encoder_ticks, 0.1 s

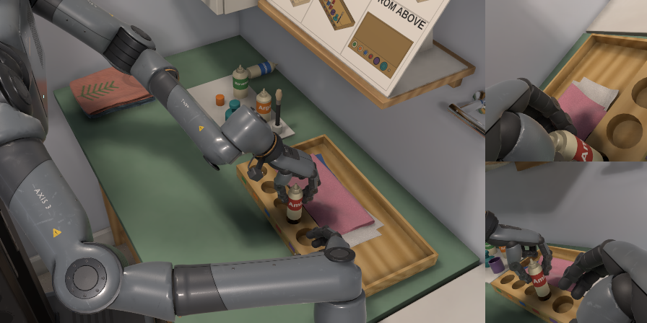R joints 18 54 -5 68 116 -83 -27, 528 -363 178, -32 70 -64, 87 48 8, 50, tips 16 14 124, 27 80 124, 6 80 125, -16 80 121. L joints 52 -2 -68 63 12 -69 72, 584 -175 112, 0 1 -100, -99 13 0, 24, tips 17 -25 124, 25 -66 125, 6 -66 124, -13 -42 57. Torso joints 744. Camera 261 -930 991, 19 70 -69, 96 -27 -1
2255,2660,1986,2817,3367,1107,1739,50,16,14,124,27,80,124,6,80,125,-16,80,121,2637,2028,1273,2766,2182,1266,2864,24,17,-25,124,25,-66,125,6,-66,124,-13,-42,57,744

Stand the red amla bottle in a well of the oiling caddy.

2255,2660,1986,2817,3367,1107,1740,50,16,14,124,26,80,124,6,80,125,-15,80,121,2652,2033,1248,2759,2202,1278,2883,10,19,-41,120,24,-57,123,6,-59,121,-13,-41,57,743
